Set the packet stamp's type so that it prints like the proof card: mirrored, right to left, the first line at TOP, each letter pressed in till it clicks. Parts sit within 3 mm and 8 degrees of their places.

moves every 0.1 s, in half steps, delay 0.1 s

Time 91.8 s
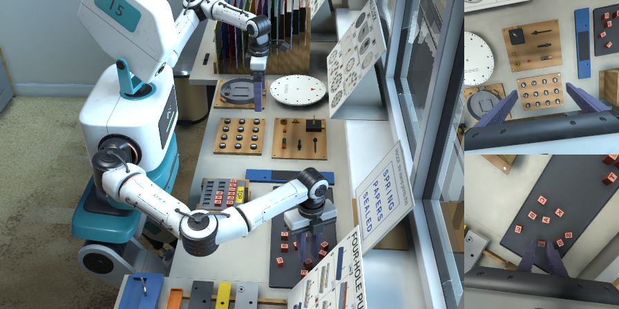C538 R539789499500600500593500536028e472726464 L512755645500600500488500401128e461693700

R500522500
R500522500
R500518500
R500510500
R500504500
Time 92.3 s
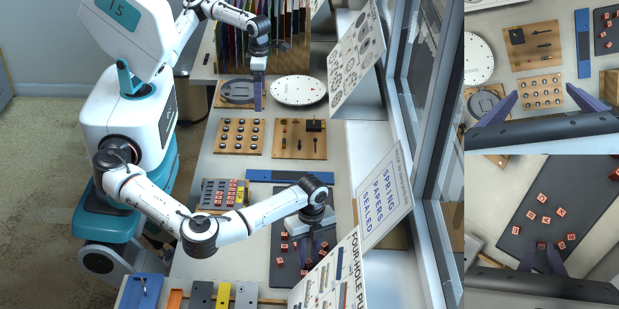C538 R539794498500600500593500536028e472728464 L512755645500600500488500401128e461693700

hold
R500500500500500500472
hold
hold
hold
hold
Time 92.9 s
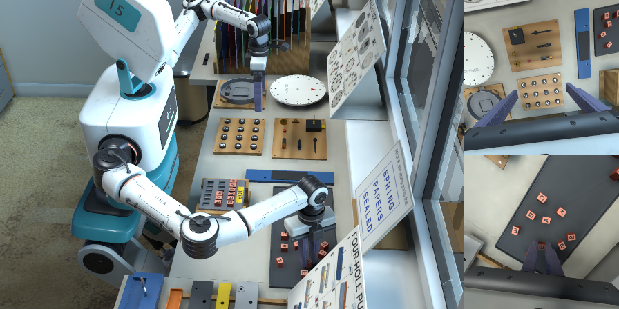C538 R539795498500600500593500536017e472728464 L512755645500600500488500401128e461693700

hold
R500488500
R500476500
R500462500
R498456502
R488458510500504500500
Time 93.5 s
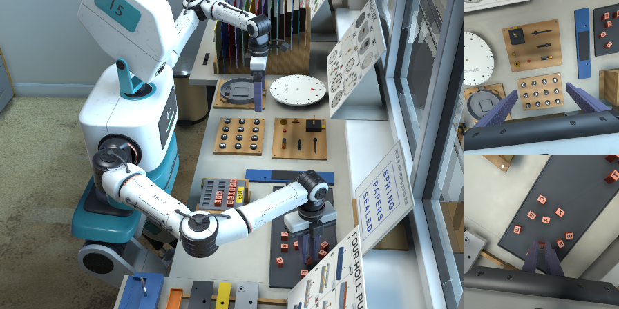C538 R539790499500600500593500536017e473726464 L512755645500600500488500401128e461693700

R475462526500508500500
R448460549500512500500
R428452570500516500500e490478488
R416452580500518502500
R411456583500518502500
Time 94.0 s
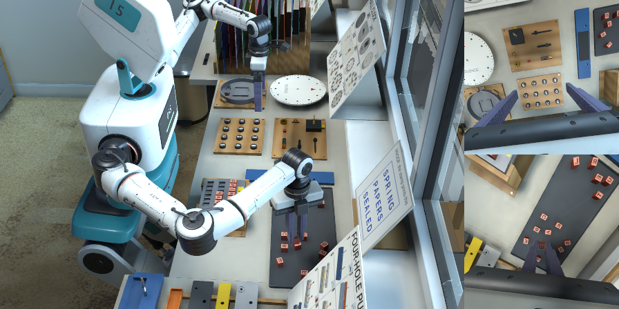C538 R529778509501600500596499528017e471721461 L512755645500600500488500401128e461693700

R409466585502518502500
R409472585502520502500
R410482587502520502500
R410492587502518502500
R408498587502518502500e532488545
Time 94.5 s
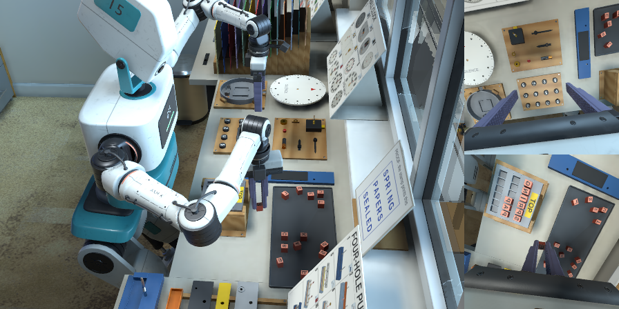C538 R505769532501600499599499510017e474718465 L512755645500600500488500401128e461693700

R411500585502518502500e535486551
R421502577502518502500e534490555
R431502566502518502500e530488555
R450508548502514502500
R470516529502508502500
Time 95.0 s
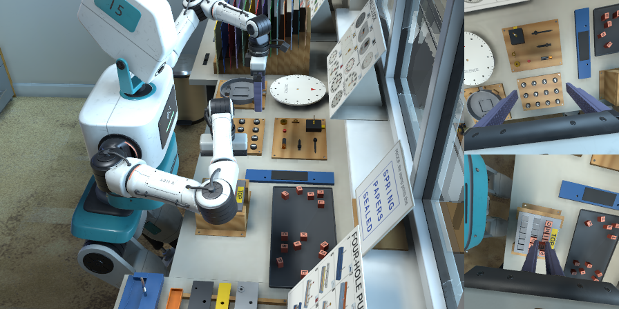C538 R483769553501600499600499493017e483714479 L512755645500600500488500401128e461693700

R485524514
R495524505
R500520502
R502514500
R500508500
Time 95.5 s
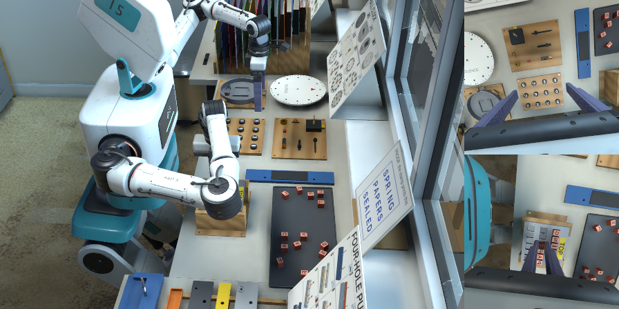C538 R479774557500600500599500489017e485716482 L512755645500600500488500401128e461693700

hold
hold
hold
R500502500
R500504500
R500508500
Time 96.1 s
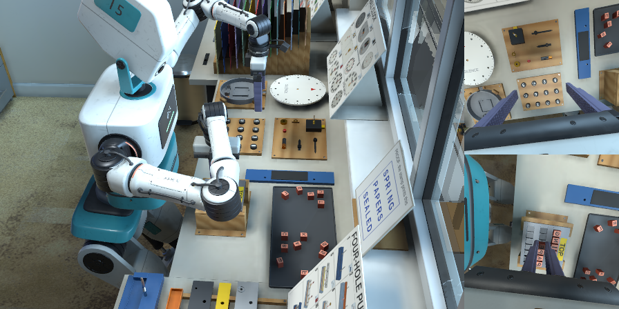C538 R479775557500600500599500490017e485717482 L512755645500600500488500401128e461693700

R500510500
R500510500
R500508500
R500508500
R500510500
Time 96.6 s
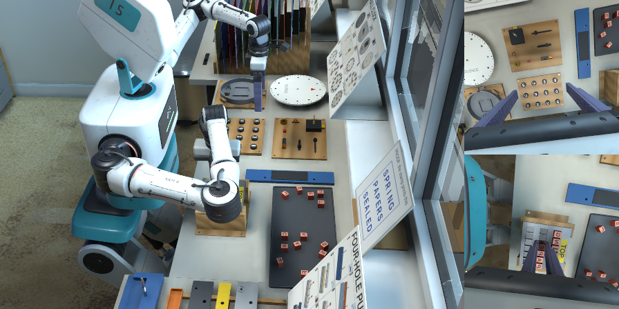C538 R479778557500600500599500490017e485718482 L512755645500600500488500401128e461693700

R500512500
R500516500
R500518500500500500500
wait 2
R500510500
R500504500500500500510
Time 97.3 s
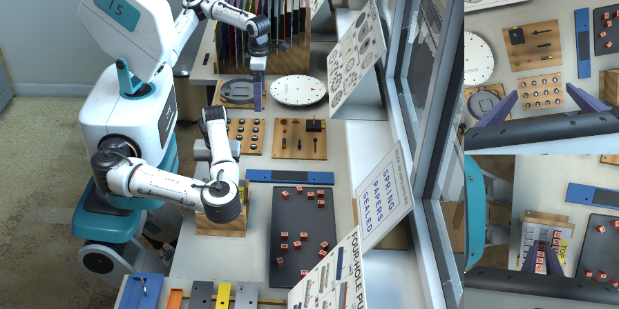C538 R479778557500600500599500490018e485719482 L512755645500600500488500401128e461693700

R500502500500500500507
hold
hold
hold
hold
R500496500
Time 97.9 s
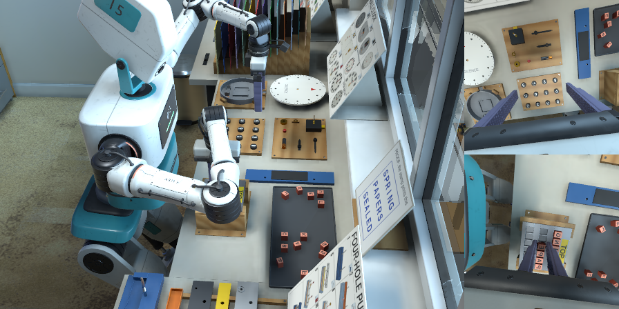C538 R479778557500600500599500490025e485719482 L512755645500600500488500401128e461693700

R500482500
R502466500500498500503
R513466505500484500500
R531476508500466500500
R560488515500442500500
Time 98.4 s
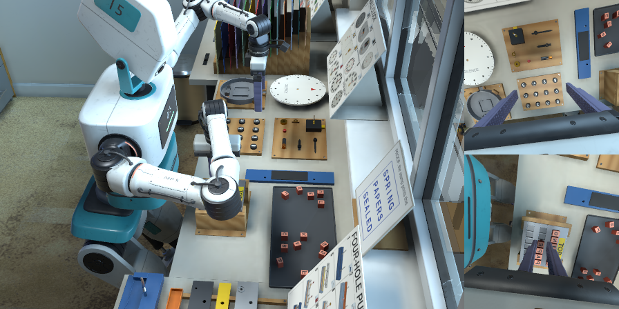C538 R480773557500600500600500495025e485716483 L512755645500600500488500401128e461693700

R587498522498422500500
R601502527498412500500
R605502528500410500500
R607508526500410498500
R607518526500410498500
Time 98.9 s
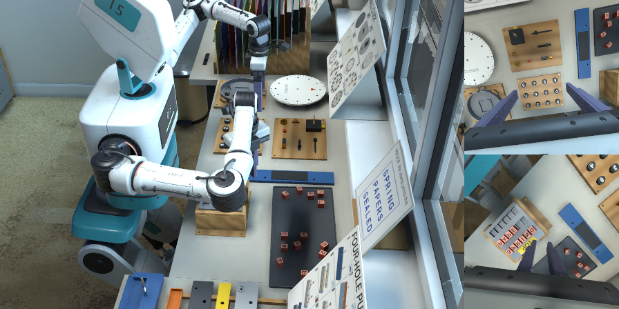C538 R502771563499600500579501561028e488717491 L512755645500600500488500401128e461693700

R607530528500410498500
R607542528501410496500
R597548524501412496500
R583546522501418496500
R560536515501440496500
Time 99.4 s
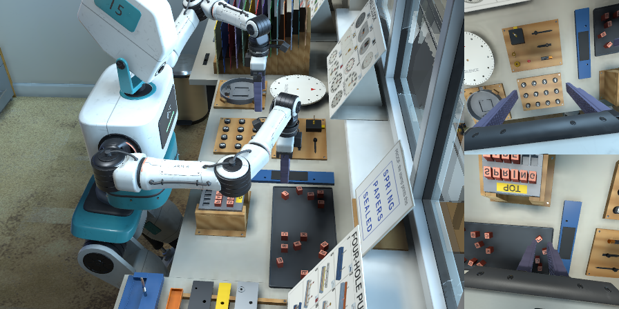C538 R530780570499600500508500600028e491720507 L512755645500600500488500401128e461693700

R537526509501464496500
R517524505500482498500
R506526503
R502516500
hold
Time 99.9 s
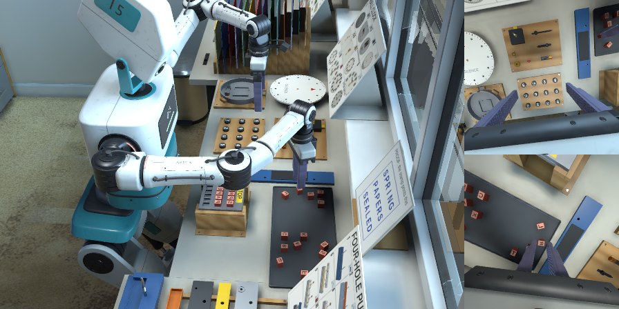C538 R539788572499600500475500597028e492723515 L512755645500600500488500401128e461693700

hold
hold
R500510500
R500520500
R500524500
